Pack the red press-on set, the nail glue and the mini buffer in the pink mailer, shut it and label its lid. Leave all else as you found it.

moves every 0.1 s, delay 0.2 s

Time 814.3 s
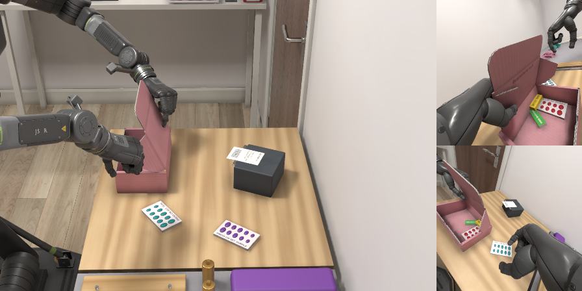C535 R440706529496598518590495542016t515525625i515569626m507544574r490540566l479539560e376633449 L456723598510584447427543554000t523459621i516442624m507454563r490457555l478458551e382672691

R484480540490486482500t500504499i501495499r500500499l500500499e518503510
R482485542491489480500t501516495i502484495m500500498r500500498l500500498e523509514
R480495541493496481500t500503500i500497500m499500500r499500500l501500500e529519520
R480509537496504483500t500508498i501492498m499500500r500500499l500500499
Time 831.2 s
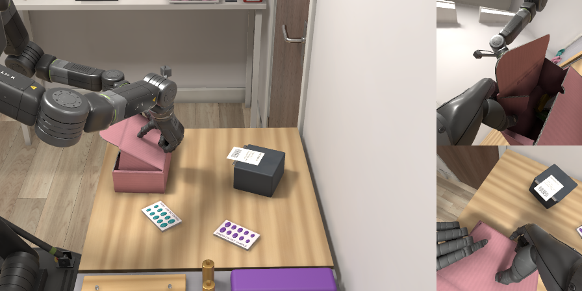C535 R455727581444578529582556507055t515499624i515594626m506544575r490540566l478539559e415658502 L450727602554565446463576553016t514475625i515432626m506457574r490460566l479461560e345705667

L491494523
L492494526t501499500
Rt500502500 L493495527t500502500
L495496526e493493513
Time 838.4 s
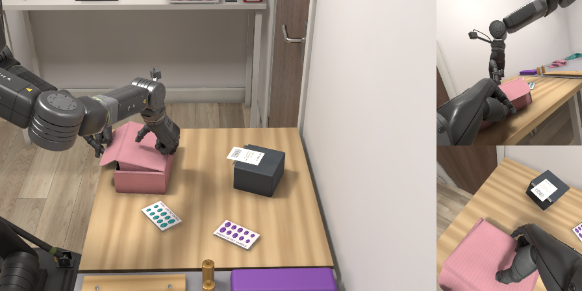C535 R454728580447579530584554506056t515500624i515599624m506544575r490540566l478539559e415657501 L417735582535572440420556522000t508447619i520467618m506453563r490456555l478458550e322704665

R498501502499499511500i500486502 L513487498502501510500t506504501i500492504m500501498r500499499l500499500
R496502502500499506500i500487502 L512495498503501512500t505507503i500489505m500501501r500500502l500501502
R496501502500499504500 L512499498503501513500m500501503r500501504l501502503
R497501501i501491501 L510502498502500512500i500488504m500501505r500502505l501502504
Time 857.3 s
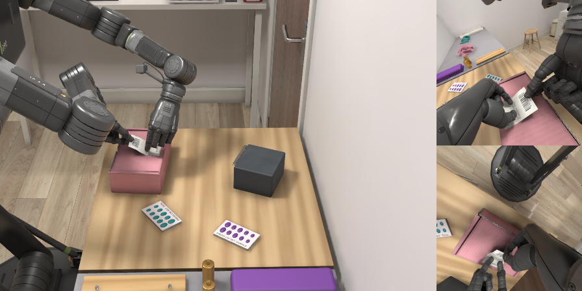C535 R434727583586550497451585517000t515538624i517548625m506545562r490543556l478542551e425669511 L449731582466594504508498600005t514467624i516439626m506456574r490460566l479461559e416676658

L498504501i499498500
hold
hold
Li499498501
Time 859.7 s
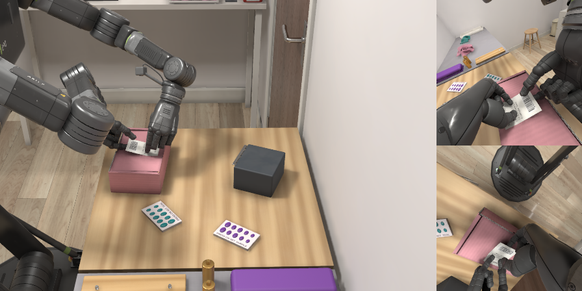C535 R435727583587550497451586517014t515529624i515573623m506544572r490540562l478540557e425669511 L448731582466594504508498600005t515468624i516440625m506456574r490460566l479461559e416676658

Ri499498502r500500502l501500502 Li498493501
Ri500496502r500500502
Ri500495501
R499499500i500494500r500500501l500499501
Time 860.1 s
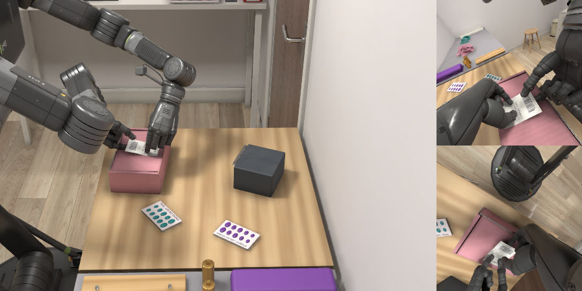C535 R434727583586550497451586517013t515530624i514572625m507543574r490540565l479540559e425669511 L448731582466594504508498600005t515468624i515439625m506456574r490460566l479461559e416676658

R498499500i500493500
R496500500i500494500
R493500499i500495500 Lt500502501
R491500499i500496500
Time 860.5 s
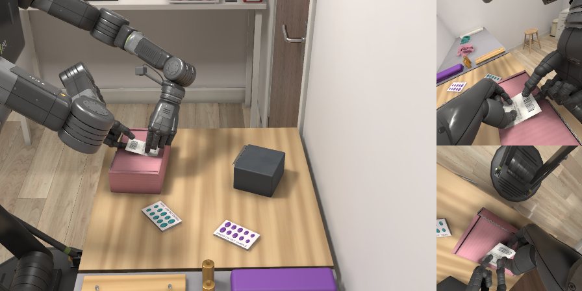C535 R434727583587550497451586517009t515530624i515565626m507543574r490540566l478539560e425670512 L448731582466594504508498600005t515468624i515439625m506456574r490460566l479461559e416676658

R489499500i500498500
R491499501
R492499501i500501499
R494499500
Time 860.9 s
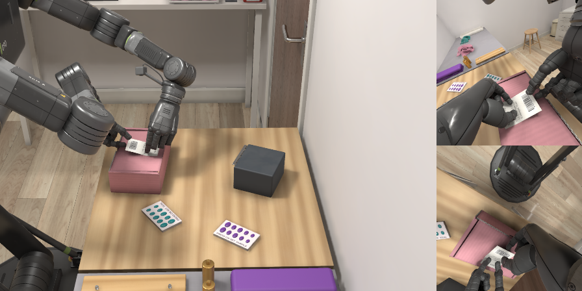C535 R431727583586550497451585517008t515530624i515562626m507543574r490540566l478539560e424671512 L448731582466594504508498600005t515467624i515438625m506456574r490460566l479461559e416676658

Ri500501500 Li498494502
hold
hold
hold
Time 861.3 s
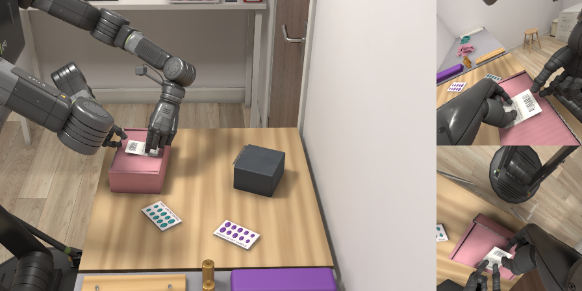C535 R429727584586550497451586517008t515530624i515563625m506543574r490540566l478539560e424671513 L448731582466594504508498600005t515468624i515439626m506456574r490460566l479461559e416676658

hold
R498498498t500499500i500501500 L498503501t499501500i498494501
R489493487t500494500i500507500 L496498501t499504500i498491500
R481487474t500488500i500512500 L493492501i498491500
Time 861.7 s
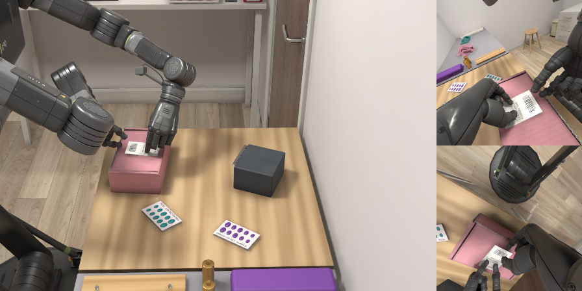C535 R429727584586550497451586517008t515530624i515563625m506543574r490540566l478539560e424671513 L448731582466594504508499600005t515468625i515439626m506456574r490460566l479461559e416676658

R484484459t500485500i500515500 L487491500t500502500i498493500
R493482449 L483495500t500499500i500502500
R503482443 L487504501t501498500i501505500
R508483442 L494510500i501505499
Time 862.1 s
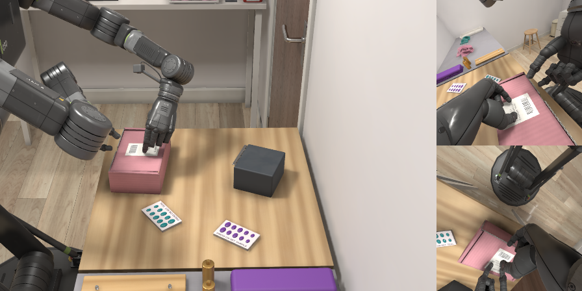C535 R424722572586550497451585517028t515517624i515577626m506543574r490540566l478539560e423668499 L445729582466594504508498600013t514471625i514431626m506456574r490460566l479461559e415676661

R510484443 L499509500
R509484445
R507487454 Li499500500
R506490465 L498501502
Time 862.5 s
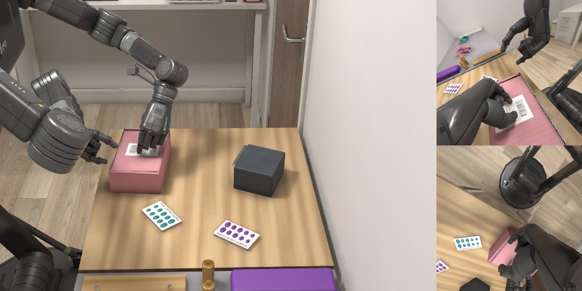C535 R427715548586550498451585517033t515513624i515580625m506543574r490540566l478539560e413655473 L443731582466594504507498600009t516470625i516436625m506456574r490460566l479461559e414677661

R504495482 L496496502t498499499i499500500
R502498494 L492491502
R500499501e503495501 L484491502
Re503497502 L477496503t500501500
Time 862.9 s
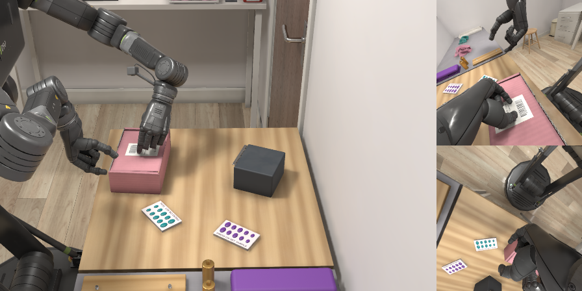C535 R429712536586550498451585517033t515513624i515580625m506543574r490540566l478539560e405649463 L442730582466594505508498600008t515469624i515436625m506456574r490460566l479461559e414677662

L481504502
L491510501
L498508500
L500504500
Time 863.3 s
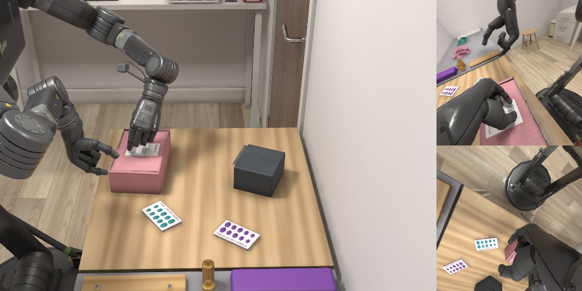C535 R429712536586550497451586517033t515513624i515580625m506543574r490540566l478539560e406648463 L435730583466594505507498600008t514470624i515436625m506456574r490460566l479461559e411678666

hold
L500499502t501495499i501504499m500500499r500500499l500500499
L500487503t501491498i501508498m500500497r500500497l501500497
L501473507t501490498i501509498
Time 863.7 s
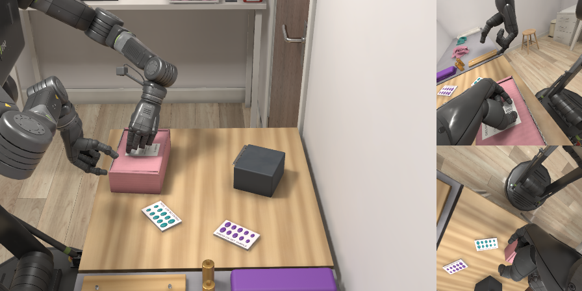C535 R429712536587550497451586517033t515513624i515580625m506543574r490540566l478539560e406648463 L435731583466594504508498600008t515470624i515438625m506456574r490460566l479461559e411679666

L503467522t499504501i499496501m500500502r500500501l500500501
L505471541t499507502m500500502e495481531
R499499501 L507479554i499493502m500500502
L508485559
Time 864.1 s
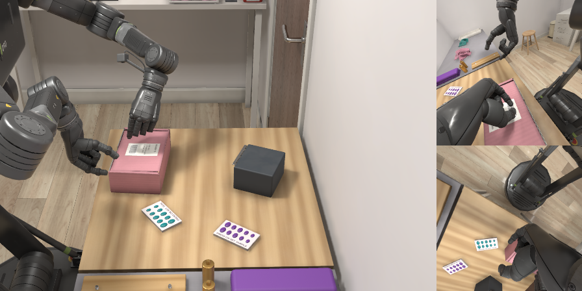C535 R429712536586550497451585517033t515513624i515580625m506543574r490540566l478539560e406648463 L437721591466594505507498600004t515467624i516440625m506456574r490460565l479461559e410674673

L508489559
L509490559
L509490557
L507490554
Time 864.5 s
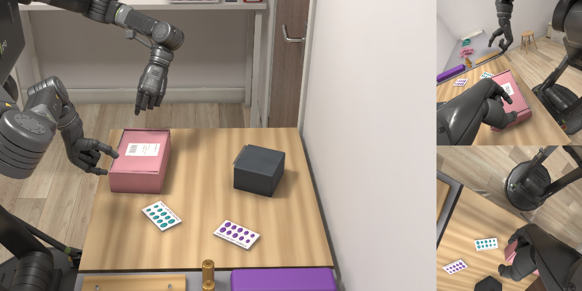C535 R429712536586550497451585517033t515513624i515580625m506543574r490540566l478539560e406648463 L442715618466594504507498600008t515470624i515437626m506456574r490460566l478461559e404668687

L506491544e491486516
L504494532
L502497517
hold
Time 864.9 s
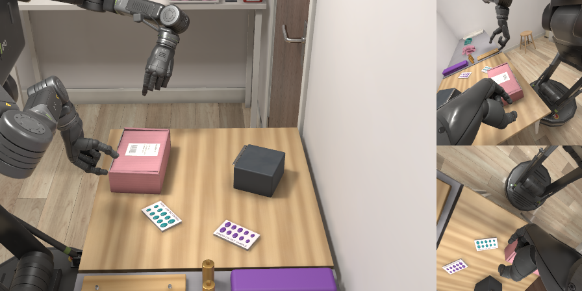C535 R429712536586550497451586517033t515513624i515580625m506543574r490540566l478539560e405648463 L444712633466594504507498600008t515470624i515437626m506456574r490460566l479461559e400662694

hold
hold
hold
L499499500
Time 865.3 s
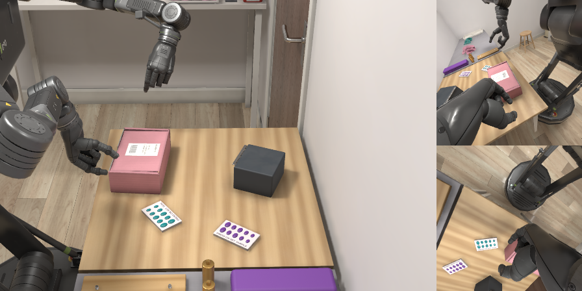C535 R429712536586550497451585517033t515513624i515580625m506543574r490540566l478539560e406648463 L444712635466594504508498600008t515470624i515437626m506456574r490460566l479461559e399662694

L500499501
hold
hold
hold
hold
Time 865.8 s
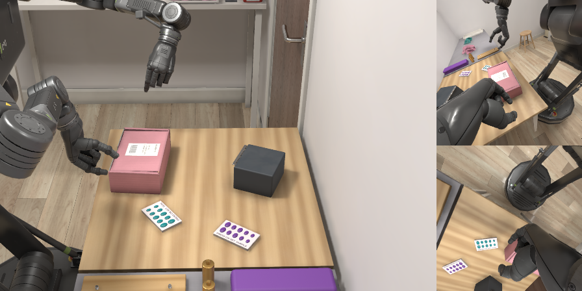C535 R429712536586550497451586517033t515513624i515580625m506543574r490540566l478539560e406648463 L444712635466594504508498600008t515470624i515437626m506456574r490460566l479461559e399662694

hold
hold
hold
hold
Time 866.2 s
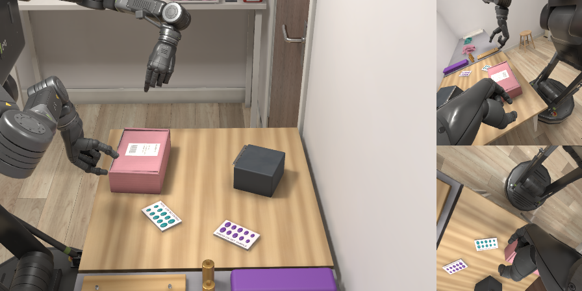C535 R429712536586550497451586517033t515513624i515580625m506543574r490540566l478539560e406648463 L444712635466594504508498600008t515470624i515437626m506456574r490460566l479461559e399662694

hold
hold
hold
hold
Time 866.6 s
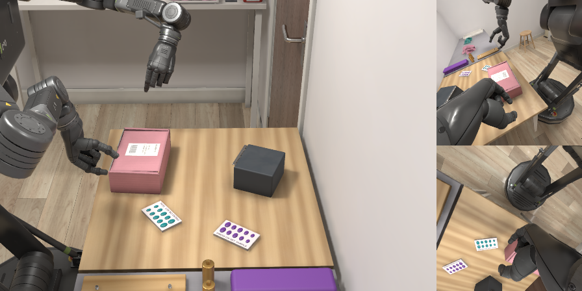C535 R429712536586550497451586517033t515513624i515580625m506543574r490540566l478539560e406648463 L444712635466594504508498600008t515470624i515437626m506456574r490460566l479461559e399662694

done
